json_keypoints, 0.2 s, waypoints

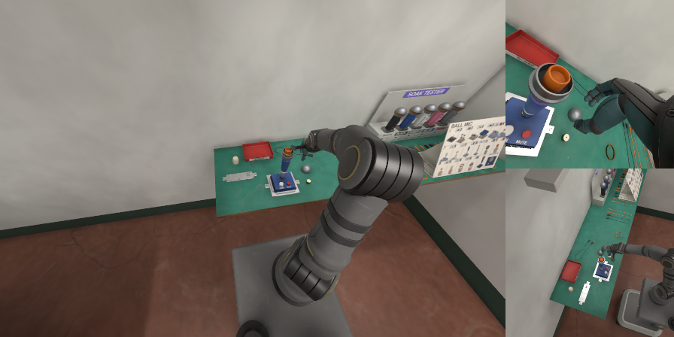R 496 -180 997, 0 1 -100, 93 -38 0, 37, tips 13 15 104, 20 65 106, 6 63 105. Base. Camera 14 144 1558, 62 -12 -78, -18 -98 0
{"arm": {"points": [495.8, -181.1, 1117.5, 469.7, -169.5, 997.5, 522.3, -190.9, 997.5], "thumb": [12.9, 14.6, 104.2], "index": [20.4, 64.6, 105.6], "middle": [5.8, 63.5, 105.2]}, "base": [0.0, 0.0, 0.000]}

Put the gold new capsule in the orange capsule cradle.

{"arm": {"points": [489.1, -206.4, 1058.2, 463.6, -194.6, 938.1, 514.8, -218.9, 938.2], "thumb": [13.1, 14.9, 104.2], "index": [20.4, 64.7, 105.6], "middle": [5.8, 63.6, 105.2]}}
